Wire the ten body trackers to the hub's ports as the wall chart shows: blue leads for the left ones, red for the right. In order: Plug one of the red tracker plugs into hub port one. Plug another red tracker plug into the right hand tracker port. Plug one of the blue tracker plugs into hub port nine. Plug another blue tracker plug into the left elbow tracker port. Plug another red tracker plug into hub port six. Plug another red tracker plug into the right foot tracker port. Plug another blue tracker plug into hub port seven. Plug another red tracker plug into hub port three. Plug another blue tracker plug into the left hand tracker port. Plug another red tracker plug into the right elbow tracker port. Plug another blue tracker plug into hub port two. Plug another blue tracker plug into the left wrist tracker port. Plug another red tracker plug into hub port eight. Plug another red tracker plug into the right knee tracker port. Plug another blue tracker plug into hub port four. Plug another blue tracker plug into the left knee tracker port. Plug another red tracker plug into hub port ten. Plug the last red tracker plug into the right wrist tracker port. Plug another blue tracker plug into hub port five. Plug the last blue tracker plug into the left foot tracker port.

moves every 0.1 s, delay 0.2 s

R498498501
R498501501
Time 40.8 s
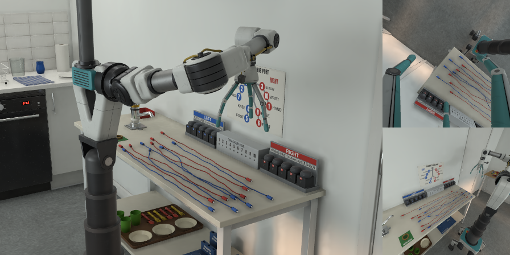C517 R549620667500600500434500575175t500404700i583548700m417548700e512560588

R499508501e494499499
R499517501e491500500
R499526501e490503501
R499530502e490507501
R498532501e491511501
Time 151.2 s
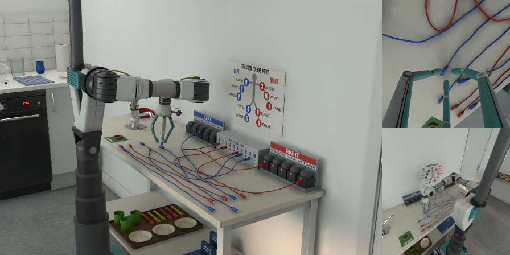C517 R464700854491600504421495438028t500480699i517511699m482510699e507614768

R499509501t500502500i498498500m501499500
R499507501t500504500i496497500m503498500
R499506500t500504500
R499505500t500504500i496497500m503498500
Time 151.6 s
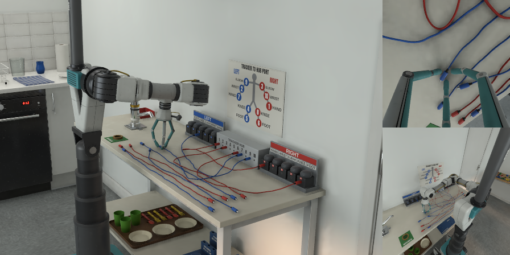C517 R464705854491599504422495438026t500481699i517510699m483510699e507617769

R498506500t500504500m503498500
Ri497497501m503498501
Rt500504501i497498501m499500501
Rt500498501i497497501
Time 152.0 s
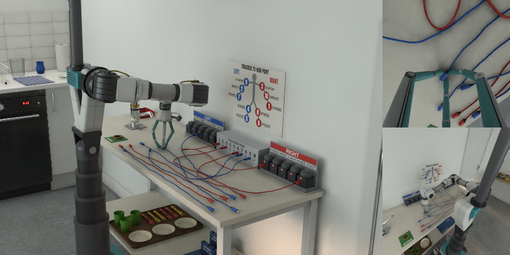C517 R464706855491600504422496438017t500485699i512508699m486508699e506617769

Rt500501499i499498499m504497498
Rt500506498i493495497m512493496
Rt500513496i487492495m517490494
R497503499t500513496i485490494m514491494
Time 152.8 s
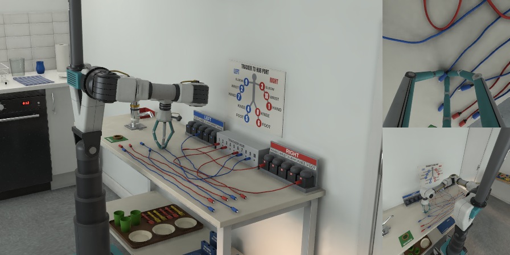C517 R464706855491600504422496438008t500486698i507506698m494506698e506617769

R503479502500509500500t500510497i496491497m501493499
R508472503500517500500m500493499
R512466504500525500500
R515462506501531500500t500512497
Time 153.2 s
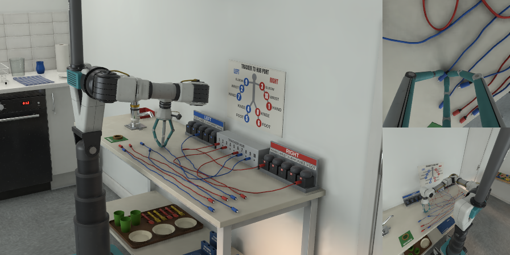C517 R464703855491599505420495441008t500486699i507506698m493505698e507616768

R516460506501535500500e505479492
R517460506501536500500t500512496i497491498
R520462506501537500500
R526470503501536500500i497490497m500493499
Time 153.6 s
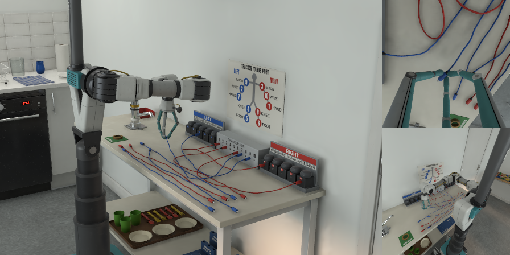C517 R470690857493599508404496473009t500486699i507506698m492505698e509609766

R533480499501536500500
R542492495500535499500
R549500492501534499500
R553506490501534499500
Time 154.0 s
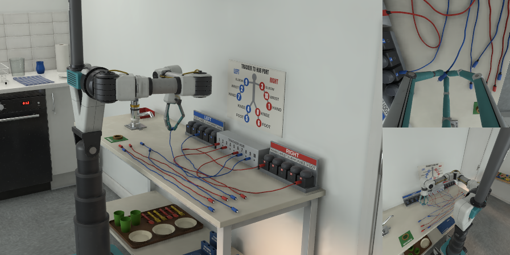C517 R479681858497599511401496513009t500486699i507505698m492505698e510605761

R555508488501533499500e505504479
R554509489501532499500e504503482
R551511491500530499500
R544516495500525499500
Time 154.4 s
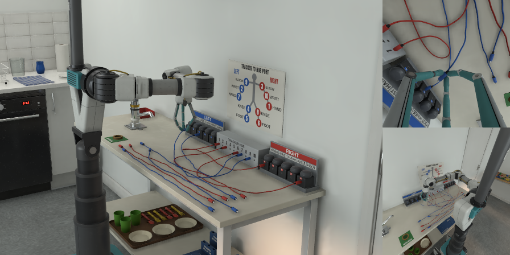C517 R497683855502599512413496549009t500486699i507505698m492505698e512606755

R536521498500518499500
R526526503500511499500
R519528506
R512525507
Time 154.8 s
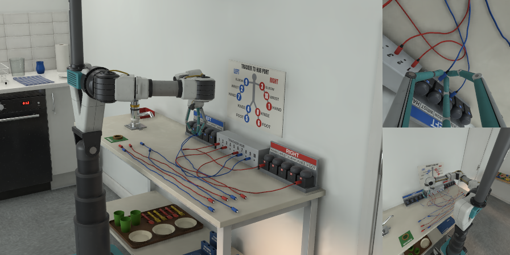C517 R512689853506599511429496570009t500486699i507505698m492505698e512610753

R508519505
R504510503
hold
hold
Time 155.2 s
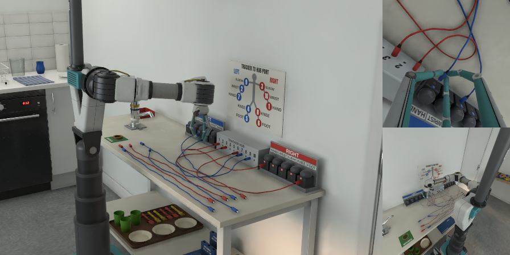C517 R516696855506599511431496572009t500486699i507505698m492505698e511613755

hold
hold
hold
hold
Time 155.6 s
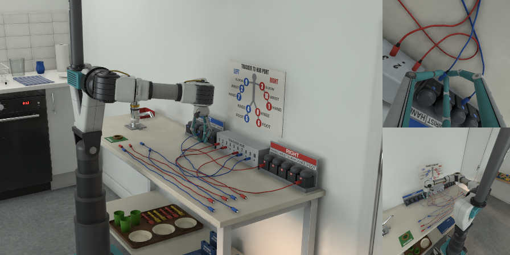C517 R517697855507599511431496572009t500486699i507505698m492505698e511614755

hold
R502499503t501516494i494489496m502491498
R505499505500501500500t501523491i485483491m512485493
R506499506t501527489i480480488m517482491
R504499504t501527489i481479488
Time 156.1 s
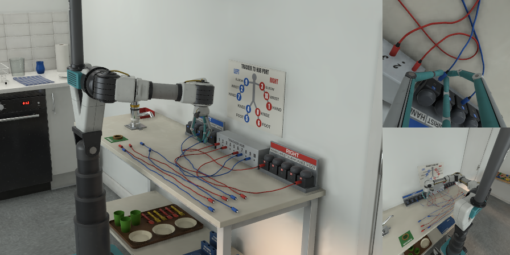C517 R517697855507599511431496572009t500486699i507505698m492505698e511614756

R504499503t501527488m515482491
R503499502500500499500t501527488m514482491
R503499503501499497500
R503499503503497495500
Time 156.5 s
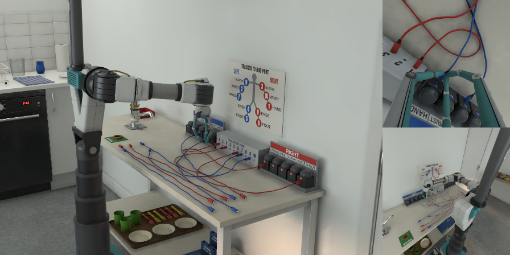C517 R519697857507599511432496573007t500487698i506505697m493504698e511614757

R503498503504496494500t501528488i482479488m513482491
R504498503505496494500t501531486i478476485m516480489
R505498503505496494500t501535484i475474483m520478487e502499492
R505497504505496494500t501536483i471472480m523476485
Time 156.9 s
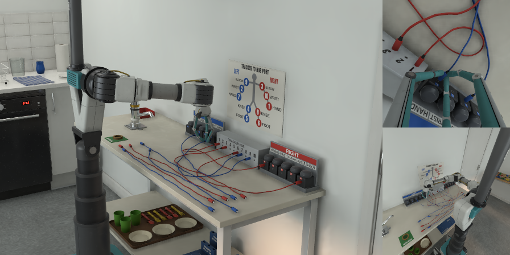C517 R520697857511598514429497571007t500487698i506505698m494504698e511614756

R507496505504496494500t501533485
R508496507504497495500t501533484m522476485
R509496507503498496500t501533485i471471480m521476486
Rt500532486i465479479m534480479
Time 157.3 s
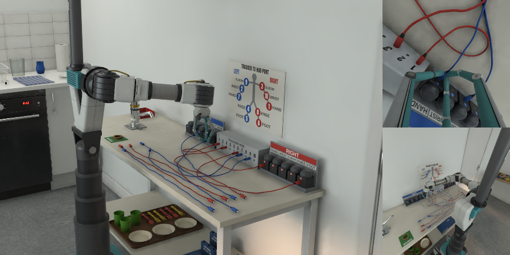C517 R521698858515597519426498568006t500487698i506505697m495504698e512614753

hold
hold
Ri465477478m531478479
hold
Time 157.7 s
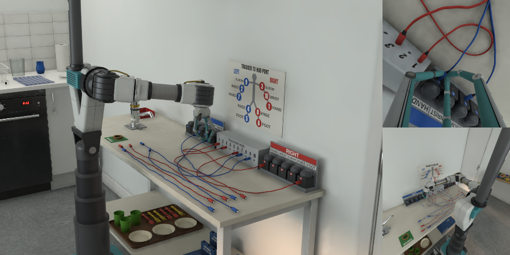C517 R522697858517597520426499567005t500488697i506506697m497505697e512614753

R502497504i465476478m530477480
R499497501
R496497499t500516494i482487491m516488491
R495497498t500501500i500500501m501500500
R494497498t500499500i501501500m500501500
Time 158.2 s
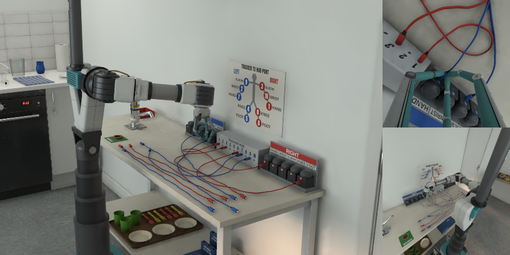C517 R521697858517596521426499567005t500487697i506506697m497505697e512614752

R493498498t500499500i502501500m499501500
R494497498t500499499i503501499m499501499
R495495498i502501500
R494487498
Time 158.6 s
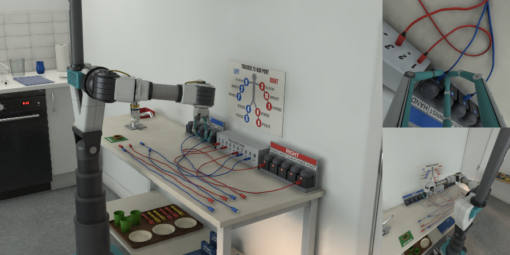C517 R520697857517596521426499567010t500484698i508507698m495506697e512614751

R492477496
R491468488499503500500t500495501i507502501m491504502
R492465476499507500500t500495502i508502501m490504502
R498469460499513501500t500497502i507502501m490503502e506481466
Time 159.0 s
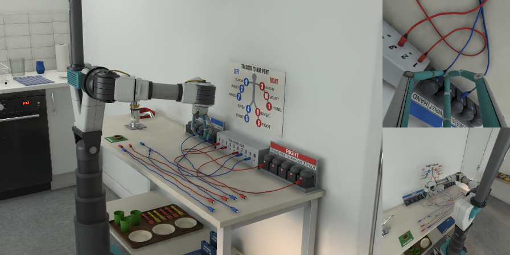C517 R518691856518596521426499567014t500483697i510508698m493507697e513612750

R506479443499520502500t500499501i504501501
R513488429498526503500
R517494422498530503500
R518497419499532503500
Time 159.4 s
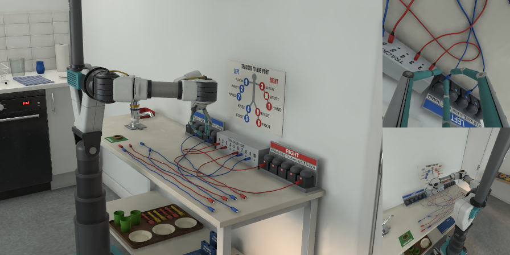C517 R519684843520596518437499578027t500480699i517510699m483510699e514608741

R519498417499533503500e492498433
R519499416499533504500e488497432
R520499417499533504500e484497432
R520499417499533504500e480499433
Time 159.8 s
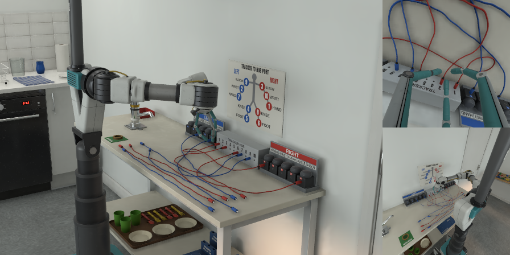C517 R527683813521597509472497596028t500479699i518510699m483510699e513607715

R520499417499533504500e477499436
R520498417500532503500e473497437
R520498416500532503500e469496437
R520498416501532503500e466495440
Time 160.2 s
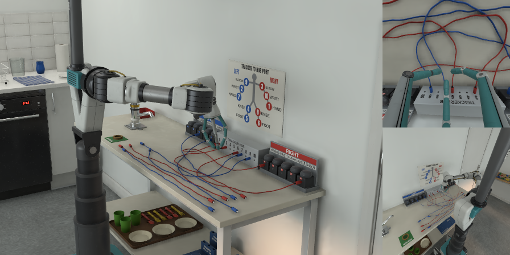C517 R534683785518598502509497600028t500479699i518510699m483510699e506606694

R520498416501533503500
R520499416501533503500
R520499416501533502500
R520499415502532502500
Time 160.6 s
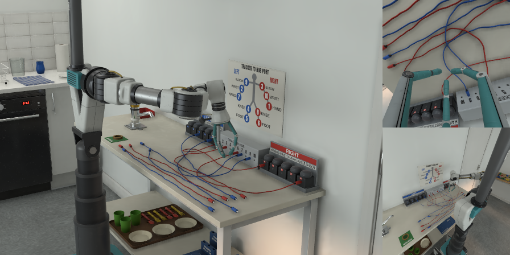C517 R540683761515599498540496592028t500479699i518510699m483510699e498605679

R520498415502532502500
R520500418502531501500
R518506424502528501500
R515516435501521501500
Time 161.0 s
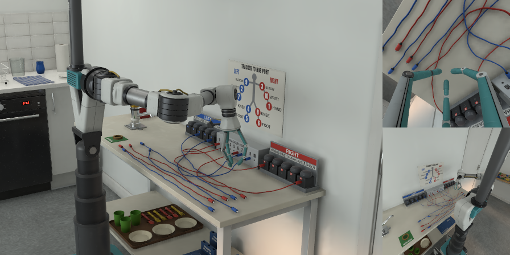C517 R548683730510599496573495568028t500479699i518510699m483510699e483604662

R512526448501514500500
R508530463
R505527475
R502518486
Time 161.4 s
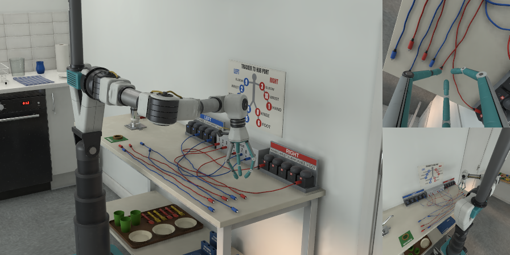C517 R553691712508600496585495553028t500479699i518510699m483510699e476604656

R500509493
hold
hold
hold
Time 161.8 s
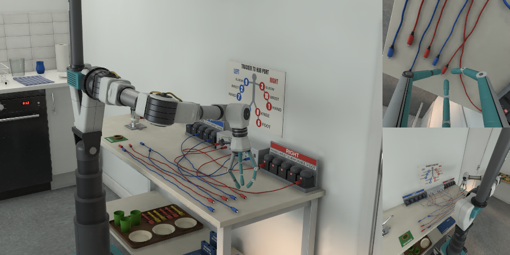C517 R554696708509600495585495552028t500479699i518510699m483510699e476604656

hold
R499503501500501500500
R499508501
R499516501500502500500
R499520501500502500500
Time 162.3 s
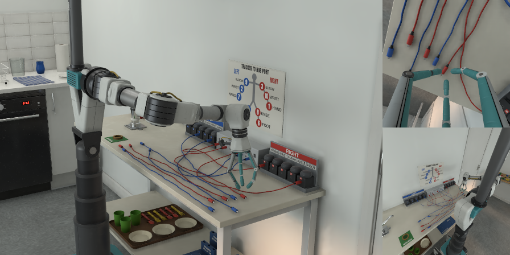C517 R554697708509600495585495552028t500479699i518510699m483510699e476604656

R499521501
R498518500
R498513500
R498509500t500502500i498499500m501499500
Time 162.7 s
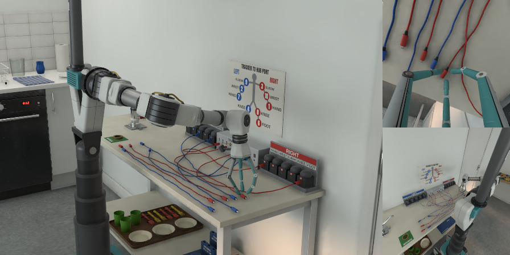C517 R554704708508600495586495550028t500479699i518510699m483510699e477605657

R499506501t500504500i496498500m503498500
R499505501t500504500
R499505500t500504500i497498500m503498500
R499506500t500504501i497498501m503498501
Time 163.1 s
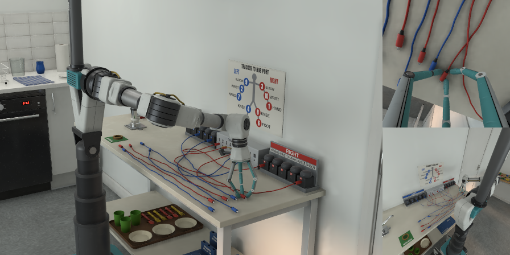C517 R554706708508600495586495550023t500482699i515509699m485509699e478606657

Ri497498501m503498501
Rt500504500i497498500m504498500
Rt500499500i496497500m500500499
Rt500499500i496497500
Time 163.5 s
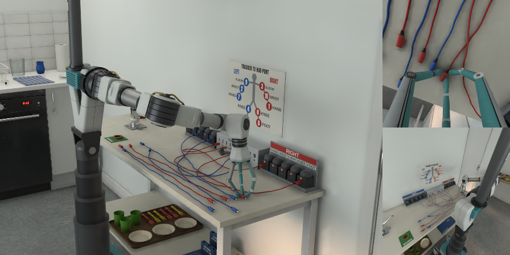C517 R554706708508600495586495550016t500485700i511507699m488508700e478606658

Ri501500500
R499505500t500505499i496498499m507495498
R499504500t500510497i491495496m514491495
R499501500t500514496i485491494m518489493
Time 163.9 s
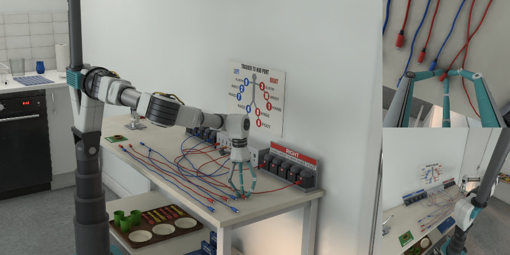C517 R554706708508600495586495550014t500484699i509506699m488507699e478606658

R499497500i487491494m512491495
R500492501i488490494m507492496
R501485502500496499500i489490495m506491497
R503478504499490499500t500512497i492491496m504492498
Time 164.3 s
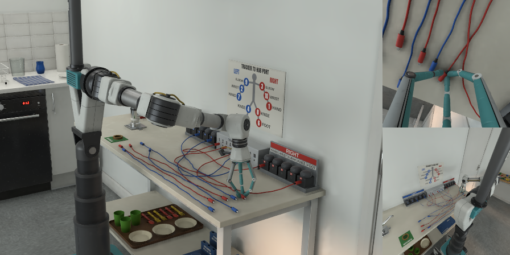C517 R554706708508600495586496550007t500486698i507505698m495506697e478606657

R505472506499480499500t500509497i495492497m501493499
R508469508499472500500t500510497i496492497
R511466510499466500500i496491497
R513465510499463500500
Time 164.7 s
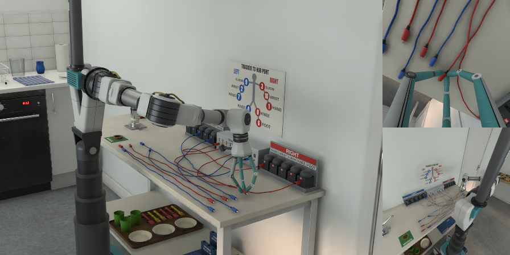C517 R556698709510599496576495565008t500485699i506505698m493505698e477605657

R514464511499462499500
R513465511499461500500
R514468513500461499500t500512496i497491497m501493498
R516473516500462499500
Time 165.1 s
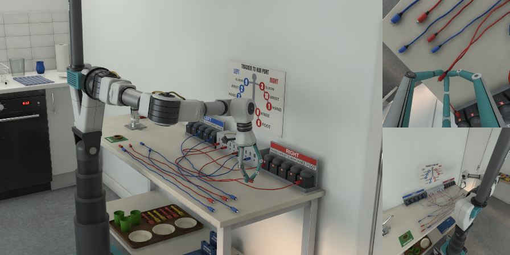C517 R561688713511599499543496590008t500485699i507505698m493505698e479604658

R519483520500463499500e517497514
R522492524500464499500e522498519
R524500528500464499500e525499523
R524504530500464499500t500511496m500493499e525501525
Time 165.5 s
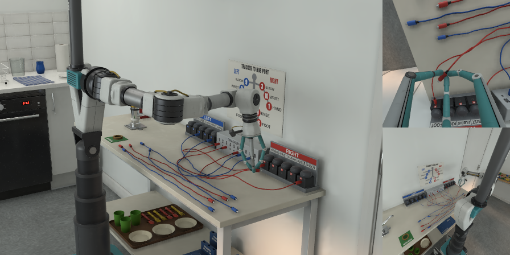C517 R567681719511599504503495600008t500485699i507505698m493505698e483603662

R525505531500464499500
R525506532500464498500
R525507531500465498500
R524509530500467498500
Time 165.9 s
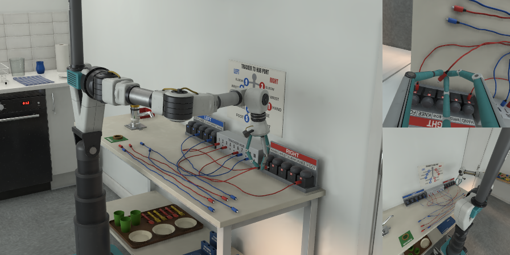C517 R574683728509599508468495595008t500485699i507504698m493505698e490604669

R523513527500472499500
R521519524500479499500
R519524519500487499500
R516528514
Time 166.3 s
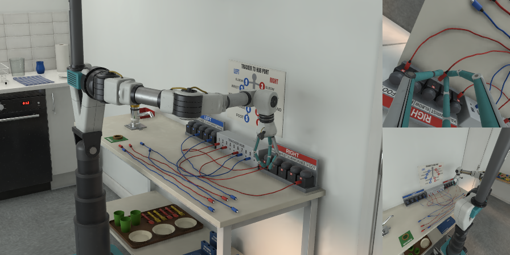C517 R583688738507599511435496576008t500485699i507504698m493505698e499606681

R511524509
R508518506e509505516
R503510503
hold
